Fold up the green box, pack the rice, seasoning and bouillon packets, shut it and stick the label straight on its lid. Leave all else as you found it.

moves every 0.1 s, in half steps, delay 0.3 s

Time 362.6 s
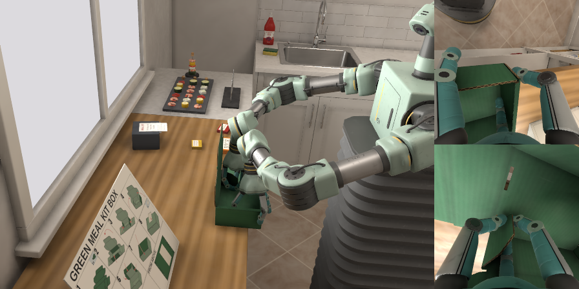C529 R527716570497600499471498404000t500492645i503505645m494504645e571645625 L543711519511594469545467417098t500517645i574457645m451453646e560648471

hold
hold
hold
L500508484498492499500
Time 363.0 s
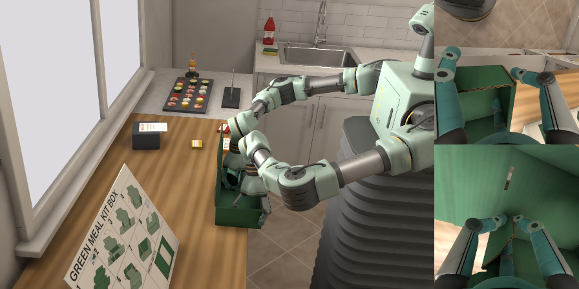C529 R527716570497600499471498404000t500492645i503505645m494504645e571645625 L544711517511594469549468419099t500517646i574457645m454447644e560648470

L500512484
L500516484
L498518483i499501501
L498518483i498502501
hold
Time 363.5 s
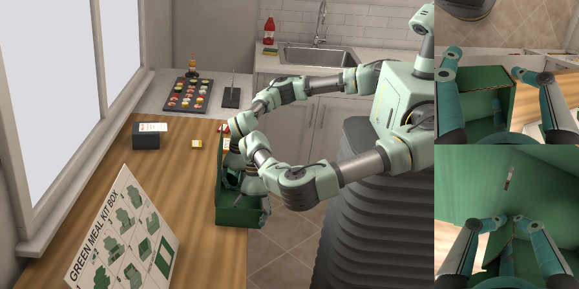C529 R527716570497600499471498404000t500492645i503506645m494504645e571645624 L544711517510594469549468419099t500518647i573459646m454447644e560648469

hold
hold
L497508494499506490500
L491506504499522486500
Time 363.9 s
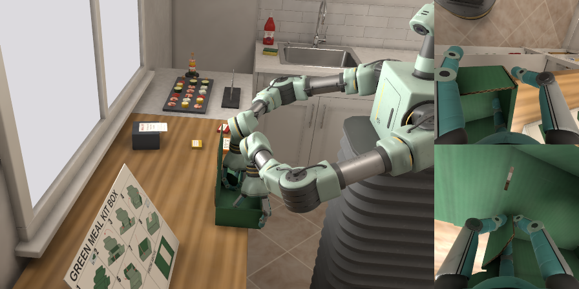C529 R527716570497600499471498404000t500492645i503506645m494504645e571645624 L544712517509595469549469419097t500518647i573460646m455448644e560649469

L483502509503534483500e501516522
L478494510506538485500e504520516
L473484507513538486500e504514505
L471474506515534486500
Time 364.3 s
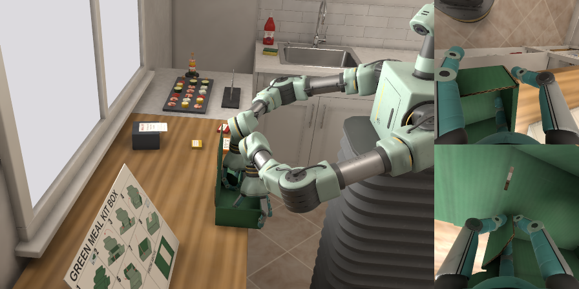C529 R527716570497600499471498404000t500492645i503505645m494504645e571645624 L543713518510594468541467415094t500518647i572461646m453456646e560649470

L469458501520526482500
L475448499522516478500
L487446499514498476500
L503454506502480476500
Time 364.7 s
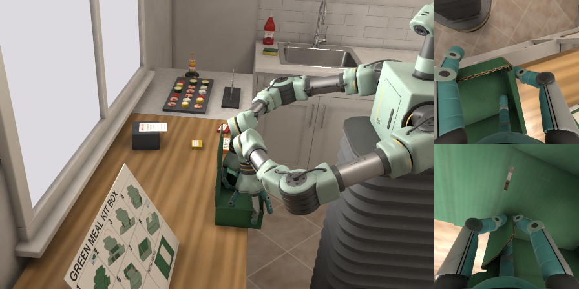C529 R527716570497600499471498404000t500492645i503505645m494504645e571645625 L539710519511596473518472406090t500518647i572461646m453465648e561651471

L512466512494466483500
L513478517492458490500
L512488519493456500500
L511494520494458506500e497492501
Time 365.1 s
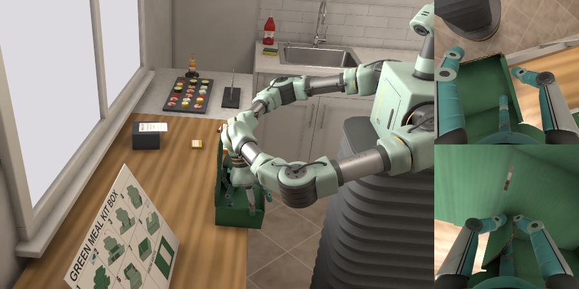C529 R527716570497600499471498404000t500492645i503505645m494504645e571645625 L538701520525595480517476404090t500518647i572461646m453465648e559645471

L508498514497470505500e501502498
hold
hold
hold
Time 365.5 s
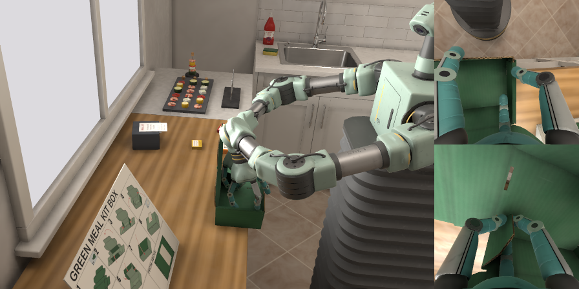C529 R527716570497600499471498404000t500492645i503505645m494504645e571645625 L541699523530594484540472413090t500518647i572461646m453465648e557640472

hold
hold
hold
L498500499
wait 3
L498506499
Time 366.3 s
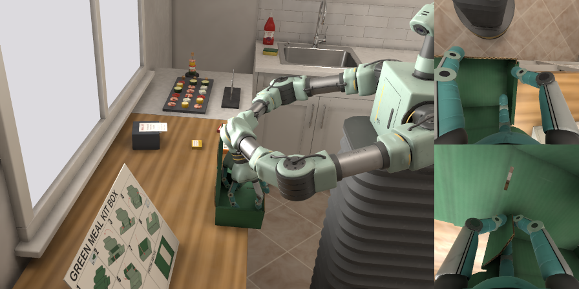C529 R527716570497600499471498404000t500492645i503505645m494504645e571645625 L541699524530594485544472415090t500518647i572461646m453465648e557641471

L498514499
L498520499
L500524500500502500500t500499500
L503528499500508500500t500498500
L503530499500512500500t500496500
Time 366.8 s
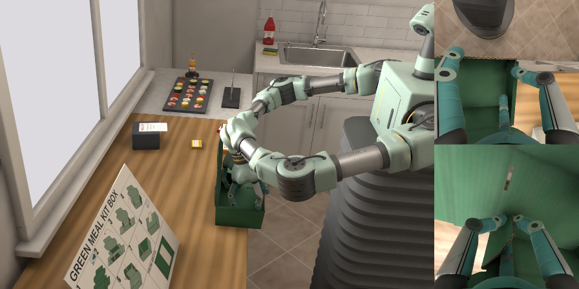C529 R527716570497600499471498404000t500492645i503505645m494504645e571645625 L541700523530594485544472414090t500518647i572461646m453465648e557642471

L505534499500514500500t500494500
L505538499500514500500t500493500
L505542496503514499500t500491499
L505546496503512499500t500490499
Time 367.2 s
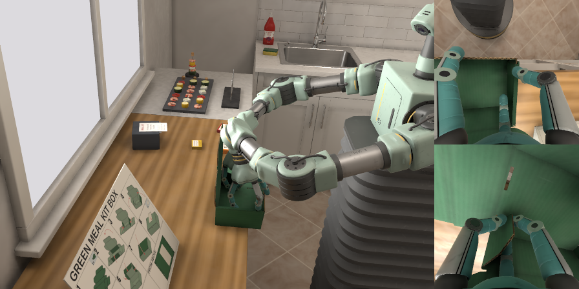C529 R527716570497600499471498404000t500492645i503505645m494504645e571645624 L541700523529594483541472413091t500519647i572461646m453465648e557642473

Lt500488498
L503546495504504500500t500487498
Lt500486497
hold
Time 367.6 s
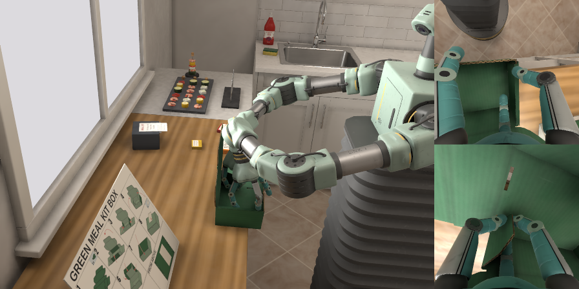C529 R527716570497600499471498404000t500492645i503506645m493504645e571645624 L541700524528594479534470411091t500519647i572461646m453465648e557641474

Lt500484495
L508542502t500482493
Lt500481491
L506536501t500481490
